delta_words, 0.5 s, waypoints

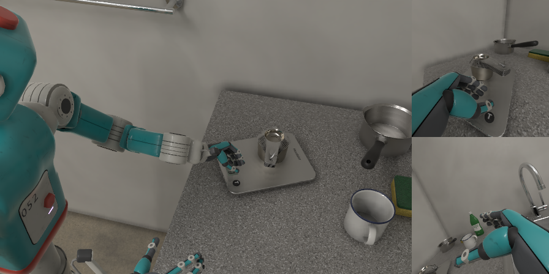R -44 519 309, 53 3 85, 83 -24 -51, 63, tips 10 -8 81, 14 69 82, 3 70 83, -8 70 80, -19 69 68. L 74 683 624, 69 66 -29, -44 6 -90, 14, tips 9 -19 82, 14 -43 83, 2 -43 83, -8 -44 80, -19 -45 72. Camera 752, 0 69 73, 100 0 0

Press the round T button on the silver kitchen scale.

R right 0 tipaway 0 L left 6 down 9 near 9 tipaway 17 cw 7 open 1t500500500i500500500m500500500l500500500
